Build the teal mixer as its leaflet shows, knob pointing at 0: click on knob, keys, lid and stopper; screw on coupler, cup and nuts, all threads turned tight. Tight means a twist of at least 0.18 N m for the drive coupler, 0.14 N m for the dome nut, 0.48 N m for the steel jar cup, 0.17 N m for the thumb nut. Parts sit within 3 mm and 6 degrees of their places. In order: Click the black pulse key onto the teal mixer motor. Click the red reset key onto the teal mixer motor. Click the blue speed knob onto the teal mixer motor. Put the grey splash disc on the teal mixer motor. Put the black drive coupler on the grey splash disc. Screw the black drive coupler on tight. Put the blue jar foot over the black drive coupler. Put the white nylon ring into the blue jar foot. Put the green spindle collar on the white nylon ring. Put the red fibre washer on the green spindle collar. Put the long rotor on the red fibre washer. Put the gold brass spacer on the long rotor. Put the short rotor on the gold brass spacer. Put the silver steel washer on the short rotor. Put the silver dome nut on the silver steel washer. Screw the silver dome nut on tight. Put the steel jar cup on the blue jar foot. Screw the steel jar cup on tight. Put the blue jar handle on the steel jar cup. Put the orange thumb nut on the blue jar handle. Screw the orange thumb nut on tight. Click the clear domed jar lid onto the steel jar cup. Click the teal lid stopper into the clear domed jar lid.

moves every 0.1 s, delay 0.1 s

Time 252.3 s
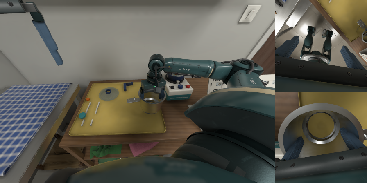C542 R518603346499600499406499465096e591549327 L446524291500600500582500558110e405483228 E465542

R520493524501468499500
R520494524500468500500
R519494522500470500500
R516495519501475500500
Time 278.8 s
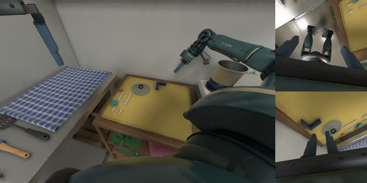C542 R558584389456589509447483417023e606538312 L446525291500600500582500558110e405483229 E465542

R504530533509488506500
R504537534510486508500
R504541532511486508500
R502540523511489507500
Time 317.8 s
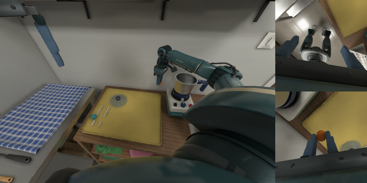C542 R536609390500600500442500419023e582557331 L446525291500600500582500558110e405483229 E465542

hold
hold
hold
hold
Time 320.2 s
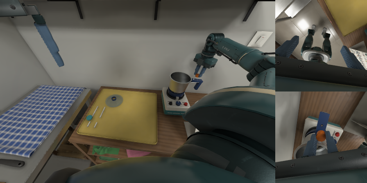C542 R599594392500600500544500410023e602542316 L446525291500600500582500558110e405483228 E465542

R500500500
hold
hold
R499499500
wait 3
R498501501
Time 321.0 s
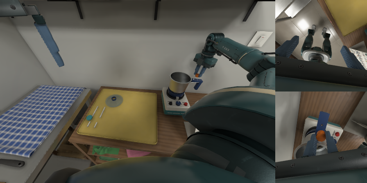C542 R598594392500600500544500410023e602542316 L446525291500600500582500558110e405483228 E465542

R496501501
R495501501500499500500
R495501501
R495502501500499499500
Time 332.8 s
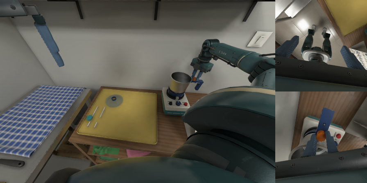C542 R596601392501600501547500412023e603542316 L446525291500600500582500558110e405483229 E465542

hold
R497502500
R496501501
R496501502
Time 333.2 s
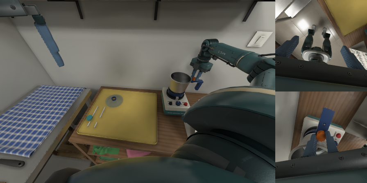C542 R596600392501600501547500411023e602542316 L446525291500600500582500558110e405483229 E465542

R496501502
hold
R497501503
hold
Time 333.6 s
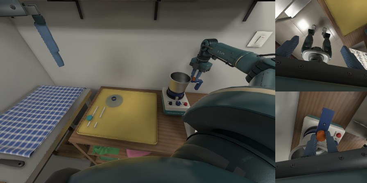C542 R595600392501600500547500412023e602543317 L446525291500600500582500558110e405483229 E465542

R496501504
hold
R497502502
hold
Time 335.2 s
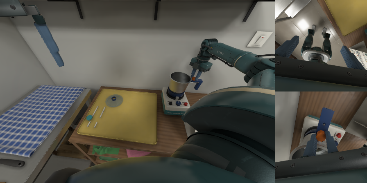C542 R595600393501600500547499412023e601543318 L446525291500600500582500558110e405483229 E465542

R501501503
R501501503
hold
R502501503501501500500
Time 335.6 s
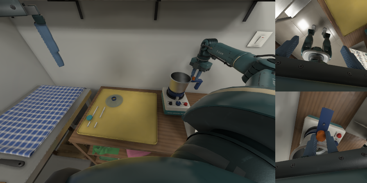C542 R596600393501600499548499412023e601544318 L446525291500600501582500558110e405483229 E465542

hold
R502501502
R502501501501500500500
R501501501
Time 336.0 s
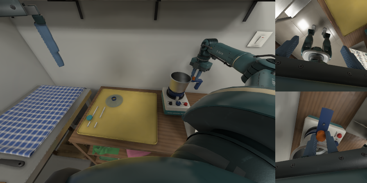C542 R596601393500600500547499412023e601544319 L446525291500600501582500558110e405483229 E465542

hold
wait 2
R502501501
R503501501
R504501501
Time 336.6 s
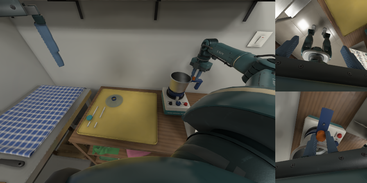C542 R596601393500600500547500412023e601544318 L446525291500600500582500558110e405483229 E465542

R504500501
R504501500
R505501499
hold
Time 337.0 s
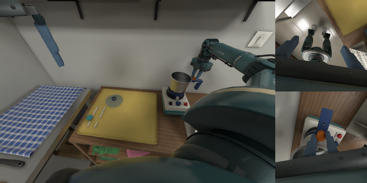C542 R597601393500600500547500412023e601544318 L446525291500600500582500558110e405483228 E465542

R503500499
R503501499
hold
R502501499
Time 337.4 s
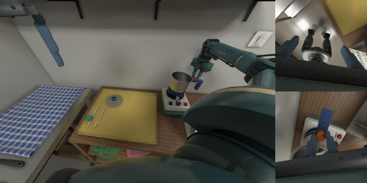C542 R597601393499600501547501412023e602543317 L446525291500600500582500558110e405483229 E465542

R502502498
R502501497
R501501497
R500502498
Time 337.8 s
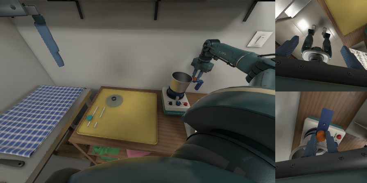C542 R597601392500600501547501412023e602543317 L446525291500600500582500558110e405483229 E465542

R499502498
hold
hold
R500502499
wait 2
R500501499498500500500
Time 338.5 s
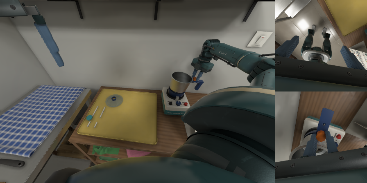C542 R597601392500600501547501412023e603542316 L446525291500600500582500558110e405483229 E465542

R500500499
R500499499498500500500
hold
hold
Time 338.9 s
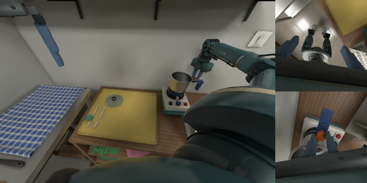C542 R597601392500600500547500412023e602543317 L446525291500600500582500558110e405483228 E465542

R500500499499517500504
R500500499499535500500
R500501500499540500500
R500501500500540501500
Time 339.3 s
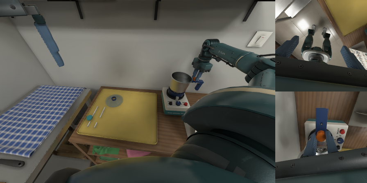C542 R597601392500600499507499400023e602543317 L446525291500600500582500558110e405483228 E465542

R500500500500540501500
R500500500500533500510
R502501500500499500504
R504500500501462500500
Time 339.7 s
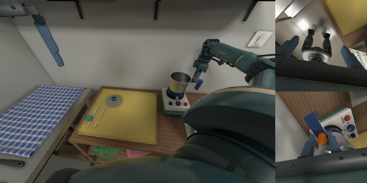C542 R597601391499600499467499406033e602543317 L446525291500600500582500558110e405483228 E465542

R503500501501445500500
R501500502500442499500
R499501503500442499500
R498500502500450500491
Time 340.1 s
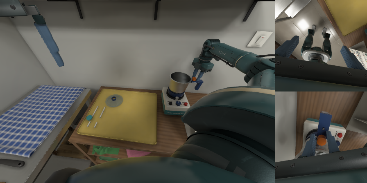C542 R598601392500600499546499411027e601543317 L446525291500600500582500558110e405483228 E465542

R499500500500491500500
R501500498500535500500
R501500497500555501500
R500500498500558501493
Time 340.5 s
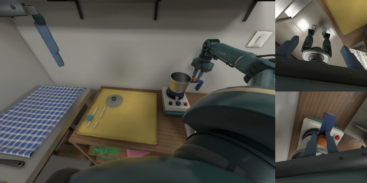C542 R598601392500600499540499408023e601544317 L446525291500600500582500558110e405483229 E465542

R499500498500558500504
R498500498500559500500
R498500498500559501500
R498500498500550501510
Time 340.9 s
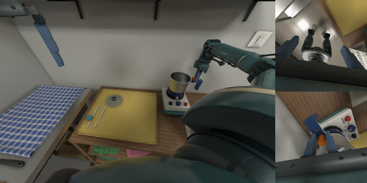C542 R598601391499600500453499412023e603542316 L446525291500600500582500558110e405483229 E465542

R500500500500509500505
R502500501500465500500
R501500502500445500500
R501500503500442500500
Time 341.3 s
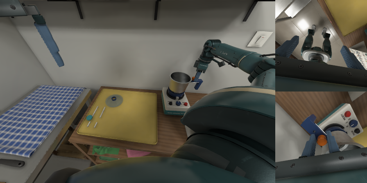C542 R598601391499600499460499409028e603542316 L446525291500600500582500558110e405483228 E465542

R500500503500442500500
R499500503500442499500
R499500502500442499500
R499500501500450500491
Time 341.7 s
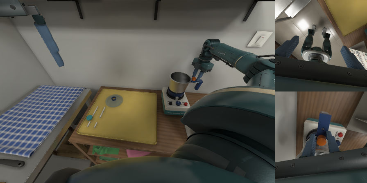C542 R598601392500600499545499411028e601544317 L446525291500600500582500558110e405483228 E465542

R500500500500491500500
R501500498500534500500
R501500498500554500493
R500500498500558500500
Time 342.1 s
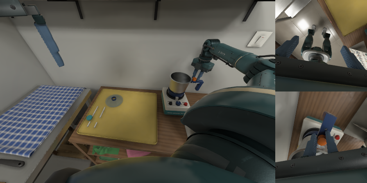C542 R598601392500600499540499408023e601544317 L446525291500600500582500558110e405483229 E465542

R499500498500559500500
R499500497500559501500
R498500497500558501500
R498500498500550501510
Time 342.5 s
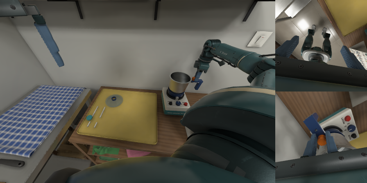C542 R598601391499600500454499411023e603542316 L446525291500600500582500558110e405483229 E465542

R500500500500509500505
R502500502500466500500
R501500503500446500500
R501500502500442499500
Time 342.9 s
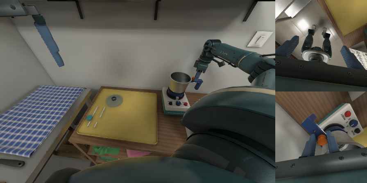C542 R598601391499600500459499409028e603542316 L446525291500600500582500558110e405483228 E465542

R500500502500441499500
R499500503500441500500
R499500503500442500500
R499500502500450499491
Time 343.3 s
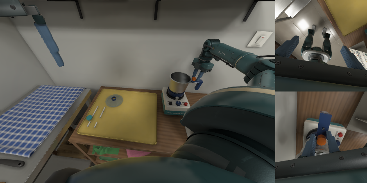C542 R598601392500600499545499411028e602544317 L446525291500600500582500558110e405483228 E465542

R500500500500491500500
R501500498500535500500
R501500498500554500500
R500500498500558501500
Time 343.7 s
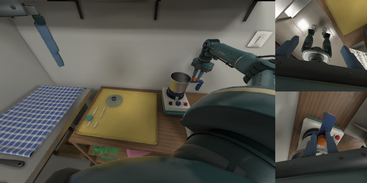C542 R598601392500600499539499408023e601544317 L446525291500600500582500558110e405483229 E465542

R499500497500559501494
R499500497500559501500
R498500498500558501500
R498500499500550500510
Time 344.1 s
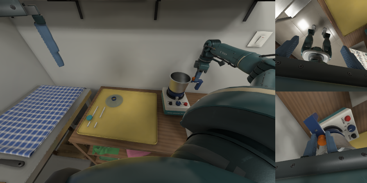C542 R598601391499600500453499412023e603543316 L446525291500600500582500558110e405483229 E465542

R499500500500509500505
R501500501500465500500
R502500502500446500500
R501500503500442500500
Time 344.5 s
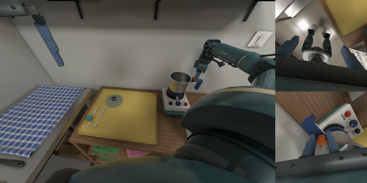C542 R598601391499600500459499409028e603542316 L446525291500600500582500558110e405483228 E465542

R500500503500441500500
R499500503500441499500e497500504 Le500500500
R499500502500442499500
R499500502500450500491
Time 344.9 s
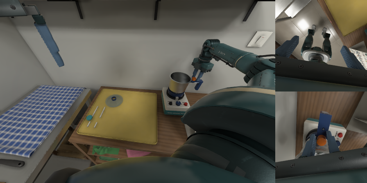C542 R598601392500600499546499411028e601544317 L446525291500600500582500558110e405483228 E465542

R500501500500491500500
R501500498500535500500
R501501497500555500500
R500500498500558501494
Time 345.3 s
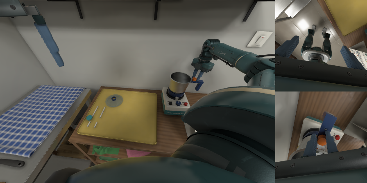C542 R598601392500600499529499404023e602543317 L446525291500600500582500558110e405483229 E465542

R499500498500558501500
R499500498500558500500
R498500498500559501500
R498500498500555501500
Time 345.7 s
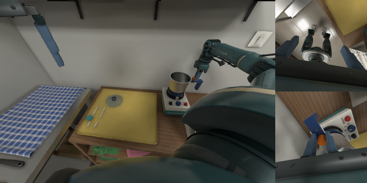C542 R598601391499600500444499417023e603542316 L446525291500600500582500558110e405483229 E465542

R499500499499534500500
hold
hold
R500500500500500500500
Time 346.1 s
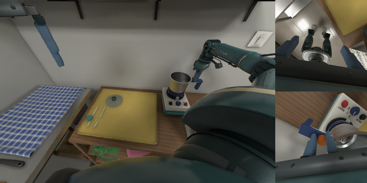C542 R597601390499600500422499437023e603542316 L446525291500600500582500558110e405483228 E465542

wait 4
R501500500
R502500500
hold
hold
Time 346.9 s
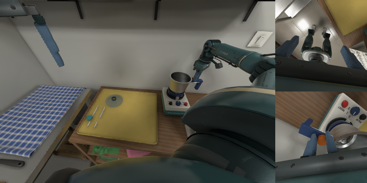C542 R598601390499600500422499437023e603542315 L446525291500600500582500558110e405483228 E465542

hold
R501500501500476500510
R502500501500451500505
R501500502500442499500
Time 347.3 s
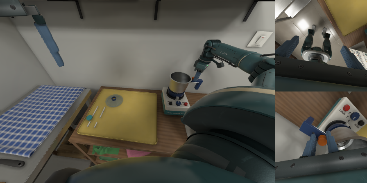C542 R598601391499600499440499420030e603542316 L446525291500600500582500558110e405483228 E465542

R501500502500442499500
R499500503500442500500
R499500503500441500500
R498500502500441500500
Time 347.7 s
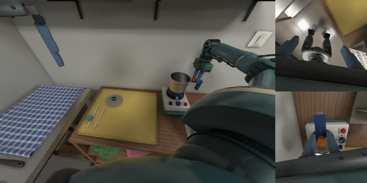C542 R598601392500600499535499406028e601544317 L446525291500600500582500558110e405483228 E465542

R498501502500450500491
R500501500500491500500
R501500498500535500500
R501500497500554500494
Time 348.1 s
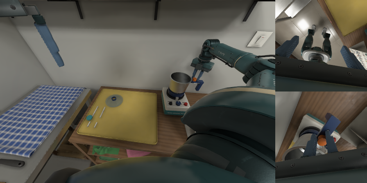C542 R598601392500600499558499419023e601544318 L446525291500600500582500558110e405483228 E465542

R500500498500558500500
R499500498500559500500
R499500497500559501500
R499500497500558501500
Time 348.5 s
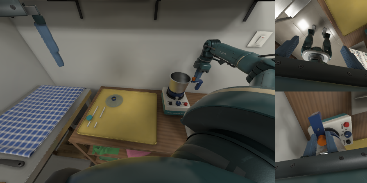C542 R598601391500600499474499403023e602543316 L446525291500600500582500558110e405483228 E465542

R499500498500550500510
R500500500500509500505
R501500502500465500500
R502500503500446500500
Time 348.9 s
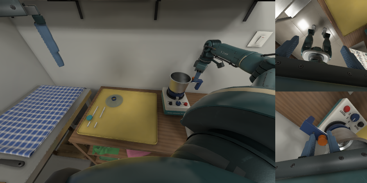C542 R598601390499600500441499419028e603542315 L446525291500600500582500558110e405483228 E465542

R501500503500442500500
R500500502500442500500
R499500502500442499500
R499500503500441499500
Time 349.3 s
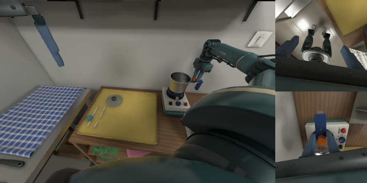C542 R598601392500600499535499406028e602544317 L446525291500600500582500558110e405483228 E465542

R498500502500449500491
R500500500500491500500
R501500498500535500500
R501500497500555500500
